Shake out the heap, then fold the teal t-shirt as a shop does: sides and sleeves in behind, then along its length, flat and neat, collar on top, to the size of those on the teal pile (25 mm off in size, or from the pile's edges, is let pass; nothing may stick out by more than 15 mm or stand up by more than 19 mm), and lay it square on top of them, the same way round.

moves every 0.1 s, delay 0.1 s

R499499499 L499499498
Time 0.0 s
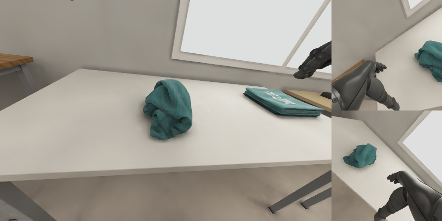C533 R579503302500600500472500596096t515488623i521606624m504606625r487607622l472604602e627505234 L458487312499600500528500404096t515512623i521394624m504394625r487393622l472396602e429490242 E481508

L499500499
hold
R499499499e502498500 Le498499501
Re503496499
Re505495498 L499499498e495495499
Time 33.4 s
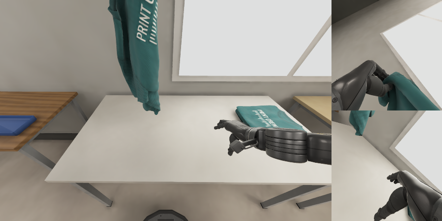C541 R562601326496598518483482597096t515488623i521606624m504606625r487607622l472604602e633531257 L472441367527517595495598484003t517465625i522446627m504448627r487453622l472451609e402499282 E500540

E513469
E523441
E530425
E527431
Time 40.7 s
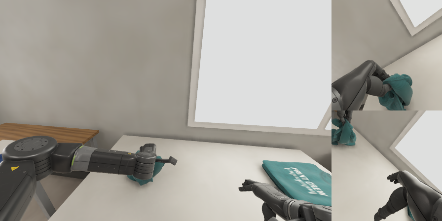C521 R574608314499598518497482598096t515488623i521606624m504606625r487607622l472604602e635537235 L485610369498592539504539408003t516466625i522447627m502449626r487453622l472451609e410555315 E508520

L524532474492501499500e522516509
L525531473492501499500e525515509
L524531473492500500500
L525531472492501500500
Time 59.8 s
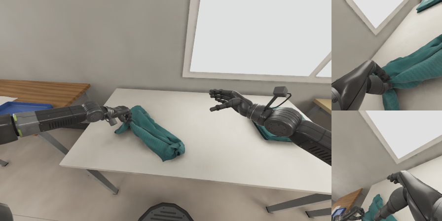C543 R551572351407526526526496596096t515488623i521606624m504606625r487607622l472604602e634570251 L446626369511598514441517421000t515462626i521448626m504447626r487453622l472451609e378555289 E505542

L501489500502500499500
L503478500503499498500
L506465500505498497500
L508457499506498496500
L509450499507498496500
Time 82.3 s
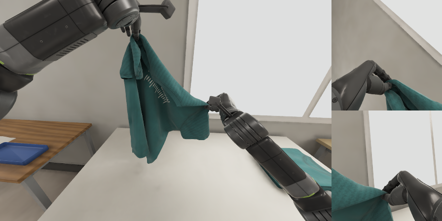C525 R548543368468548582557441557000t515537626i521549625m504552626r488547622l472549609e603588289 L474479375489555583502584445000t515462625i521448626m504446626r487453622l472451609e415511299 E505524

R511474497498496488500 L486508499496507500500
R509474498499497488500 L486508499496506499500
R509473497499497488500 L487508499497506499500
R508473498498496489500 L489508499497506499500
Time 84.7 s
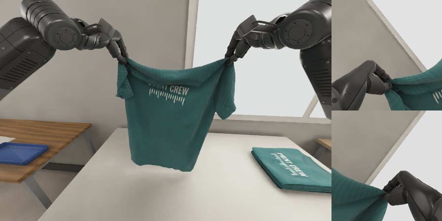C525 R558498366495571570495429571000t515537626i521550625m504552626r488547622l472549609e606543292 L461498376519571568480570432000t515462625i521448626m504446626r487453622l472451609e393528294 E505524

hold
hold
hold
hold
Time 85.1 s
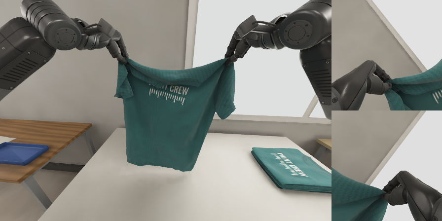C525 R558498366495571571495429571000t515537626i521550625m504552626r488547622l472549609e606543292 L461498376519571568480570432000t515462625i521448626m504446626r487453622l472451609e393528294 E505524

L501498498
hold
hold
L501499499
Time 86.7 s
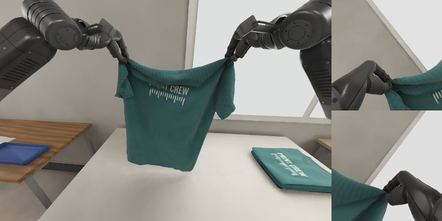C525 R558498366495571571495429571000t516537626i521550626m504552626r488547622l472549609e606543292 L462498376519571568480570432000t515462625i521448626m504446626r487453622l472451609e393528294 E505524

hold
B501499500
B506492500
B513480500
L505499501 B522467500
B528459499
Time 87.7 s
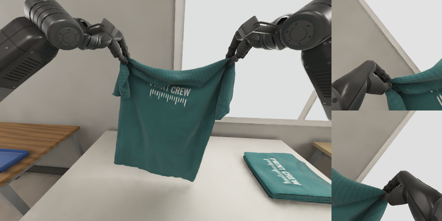C525 R559499367494571570496429571000t516537626i521550626m504551626r488547622l472549609e605543292 L462498376519571568480570432000t515462625i521448626m504446626r487453622l472451609e392528294 E505524

B513481500
hold
hold
hold
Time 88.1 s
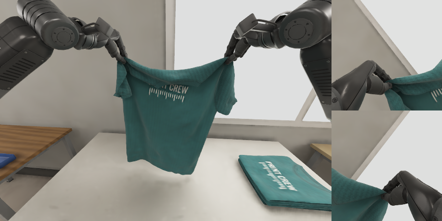C525 R557499366494571570495429571000t516537626i521550626m504551626r488547622l472549609e603542291 L461498375519571568480570432000t515462625i521448626m504446626r487453622l472451609e390528292 E505524

hold
hold
hold
hold
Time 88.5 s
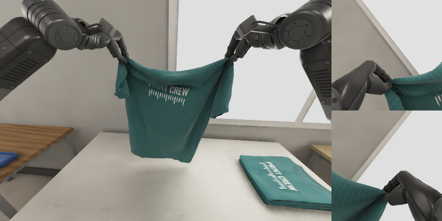C525 R558498366495571571495429570000t516537626i521550626m504551626r488547622l472549609e607543293 L462498376519571568481571432000t515462625i521448626m504446626r487453622l472451609e394528295 E505524

hold
hold
hold
hold
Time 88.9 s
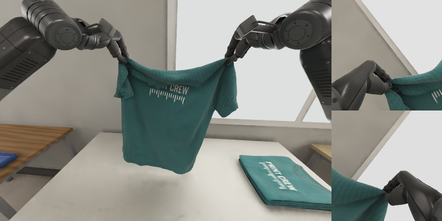C525 R558498366495571571495429571000t516537626i521550626m504551626r488547622l472549609e606543292 L462498376519571568480570432000t515462625i521448626m504446626r487453622l472451609e393528294 E505524

hold
R503497498502498500500 L502498498502502499500
R504493495505496501500 L502497495504504498500
R506488493507494502500 L502496493507506497500
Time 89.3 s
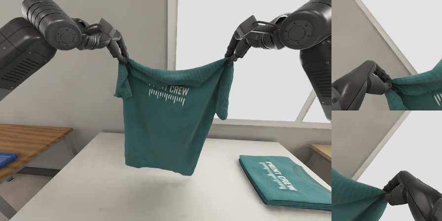C525 R558498366495571571495429570000t516537626i521550626m504551626r488547622l472549609e606543292 L462498376519571568480571432000t515462625i521448626m504446626r487453622l472451609e393528294 E505524

R507485491509492502500 L504496492509508497500
R509485491511490502500 L504496492510509496500
R509485492511490502500 L505496492510509495500
R510485493511490503500 L504496493510509495500
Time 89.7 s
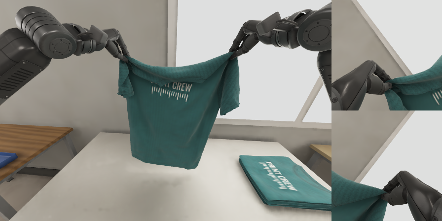C525 R560494364487563577490422562000t516537625i521550626m504551626r488547622l472549609e610547290 L463497374528563572478578441000t515462625i521448626m504446626r487453622l472451609e389533292 E505524

R509485493510491502500 L504496493510509496500
R507488494508492502500 L503496493508508497500
R505488499506494501500 L503495499506506497500
R506482523504497501500 L504486524
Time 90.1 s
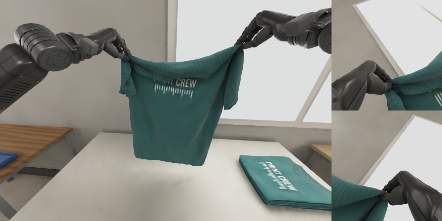C525 R563487362473550582485413548000t516538625i522550626m504549625r488547622l472549609e613551287 L466495371542550576476587456000t515462625i521448626m504446626r487453622l472451609e385538291 E505524

R506473550 L506476551e530482524
R506470566 L507470566
R504479550 L504478549501500500500
R501491520
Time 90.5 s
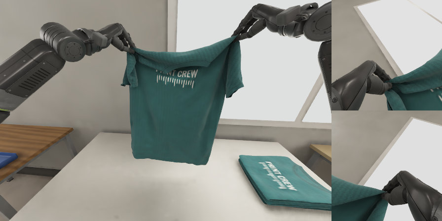C525 R565478378470547583484412545000t516538625i522550626m504549625r488547622l472549609e604544294 L468487388545548576476588459000t515462625i521448626m504446626r487453622l472451609e395533299 E505524

R498506480 L497506480
R496520448 L495520449
R495531433501500500500 L494531433
R494535431e539534469 L494534432
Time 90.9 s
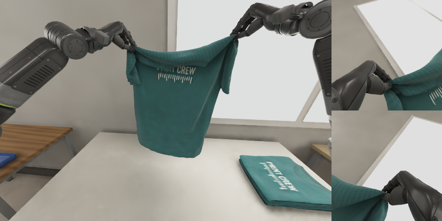C525 R565479378471547583484412545000t516538625i522550626m504549625r488547622l472549609e606546291 L468487388545547576476588460000t515462625i521448626m504446626r487453622l472451609e392535296 E505524

R495528451 L496527451
R498515476 L499515477
R501496511 L502496511
R504479542 L504479542e522483521
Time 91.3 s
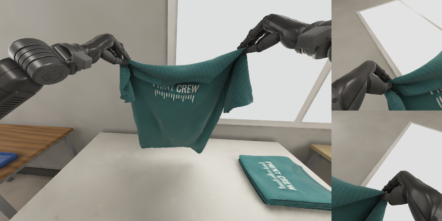C525 R563490357471546584485411543000t516538625i522550626m504549625r488547622l472549609e618556284 L465499366545546577477589460000t515462625i521448626m504446626r487453622l472451609e381543288 E505524

R505468561 L506468561e535475530
R506464566 L506464565e543472532
R505470553 L505469552e540477527
R502481527 L503481527
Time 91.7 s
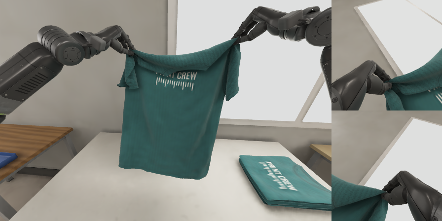C525 R565480376470548583484412545000t516538625i522550626m504549625r488547622l472549609e606546292 L468489386545547576476588459000t515462625i521448626m504446626r487453622l472451609e393534297 E505524

R500498493 L499498494
R497514459 L496514460
R496526438 L493526438
R495531431 L494531431
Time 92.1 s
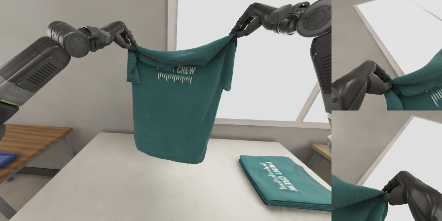C525 R565478380470547583484412545000t516538625i522550626m504549625r488547622l472549609e605544292 L468487390545547576476588459000t515462625i521448626m504446626r487453622l472451609e394533297 E505524

R495525449 L496524449
L499512477e488505487
R501500507 L501500507e502496501
R503493527 L503493526e512490511
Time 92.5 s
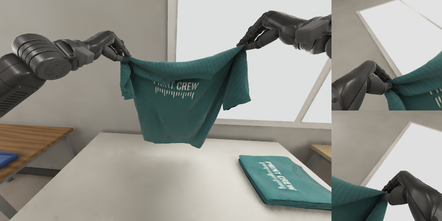C525 R563488359471546584485411543000t516538625i522550626m504549625r488547622l472549609e616554286 L466497369545546577477589460000t515462625i521448626m504446626r487453622l472451609e383541290 E505524

R502492526 L503492526e513493513
R501495512 L501495513e507497507
hold
hold
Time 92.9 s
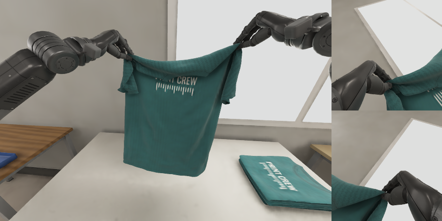C525 R564487367470547583484412545000t516538625i522550626m504549625r488547622l472549609e612552288 L467495376545547576476588459000t515462625i521448626m504446626r487453622l472451609e386538292 E505524

R500497496 L500497495
hold
hold
hold
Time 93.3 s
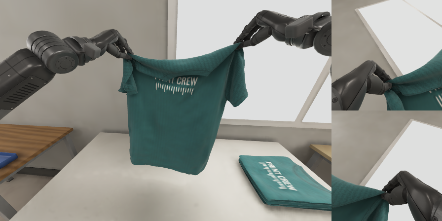C525 R564486366470547583484412544000t516538625i522550626m504549625r488547622l472549609e612552289 L466494376545547576476588460000t515462625i521448626m504446626r487453622l472451609e386538292 E505524

hold
hold
hold
hold
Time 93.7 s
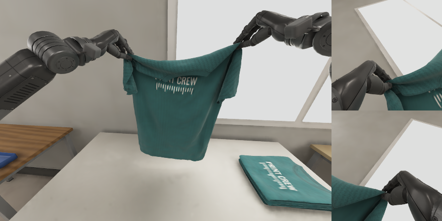C525 R564486366470547583484412544000t516538625i522550626m504549625r488547622l472549609e612552288 L467495376545547576476588460000t515462625i521448626m504446626r487453622l472451609e386538292 E505524

hold
hold
hold
hold
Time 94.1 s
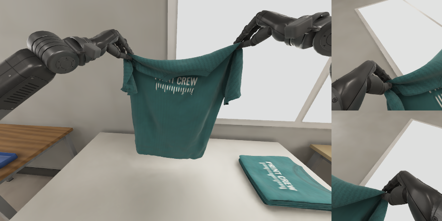C525 R564486367470547583484412544000t516538625i522550626m504549625r488547622l472549609e612552288 L466495376545547576476588460000t515462625i521448626m504446626r487453622l472451609e386538292 E505524

hold
hold
hold
hold
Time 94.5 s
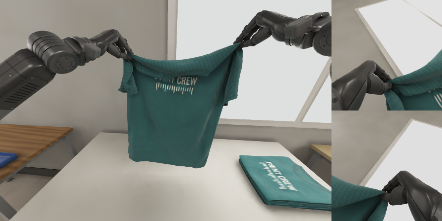C525 R564486366470547583484412544000t516538625i522550626m504549625r488547622l472549609e612552288 L466495376545547576476588460000t515462625i521448626m504446626r487453622l472451609e386538292 E505524

hold
hold
hold
hold
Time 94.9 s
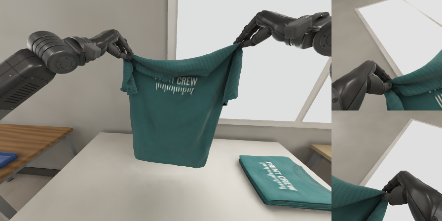C525 R564486366470547583484412544000t516538625i522550626m504549625r488547622l472549609e612552288 L466495376545547576476588460000t515462625i521448626m504446626r487453622l472451609e386538292 E505524

hold
hold
hold
hold
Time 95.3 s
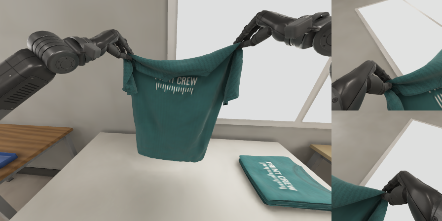C525 R564486366470547583484412544000t516538625i522550626m504549625r488547622l472549609e612552288 L466495376545547576476588460000t515462625i521448626m504446626r487453622l472451609e386538292 E505524

hold
hold
hold
hold
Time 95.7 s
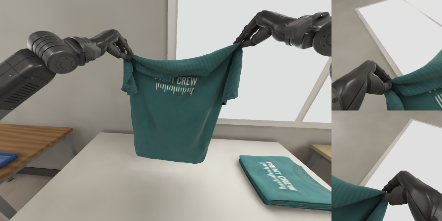C525 R564486366470547583484412544000t516538625i522550626m504549625r488547622l472549609e612552288 L466495376545547576476588460000t515462625i521448626m504446626r487453622l472451609e386538292 E505524

hold
hold
hold
hold
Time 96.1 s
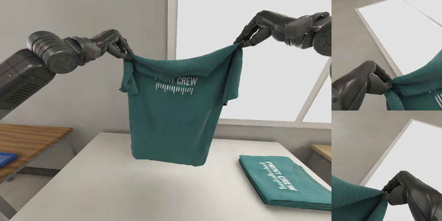C525 R564486366470547583484412544000t516538625i522550626m504549625r488547622l472549609e612552288 L466495376545547576476588460000t515462625i521448626m504446626r487453622l472451609e386538292 E505524

hold
hold
hold
hold
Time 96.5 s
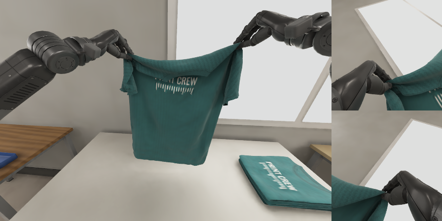C525 R564486366470547583484412544000t516538625i522550626m504549625r488547622l472549609e612552288 L466495376545547576476588460000t515462625i521448626m504446626r487453622l472451609e386538292 E505524

hold
hold
hold
hold
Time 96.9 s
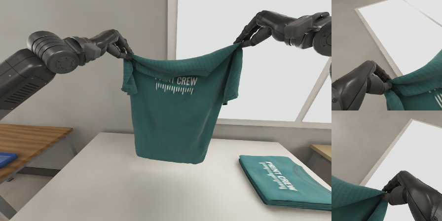C525 R564486366470547583484412544000t516538625i522550626m504549625r488547622l472549609e612552288 L466495376545547576476588460000t515462625i521448626m504446626r487453622l472451609e386538292 E505524

hold
hold
hold
hold
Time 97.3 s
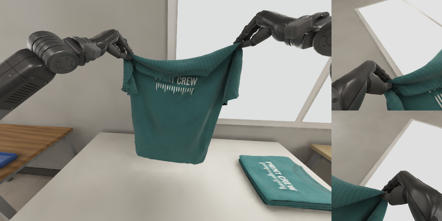C525 R564486366470547583484412544000t516538625i522550626m504549625r488547622l472549609e612552288 L466495376545547576476588460000t515462625i521448626m504446626r487453622l472451609e386538292 E505524

hold
hold
hold
hold
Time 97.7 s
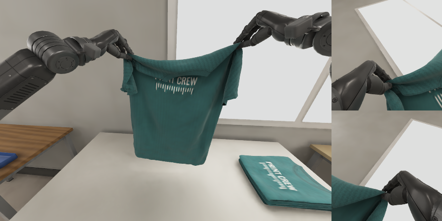C525 R564486366470547583484412544000t516538625i522550626m504549625r488547622l472549609e612552288 L466495376545547576476588460000t515462625i521448626m504446626r487453622l472451609e386538292 E505524

hold
hold
hold
hold
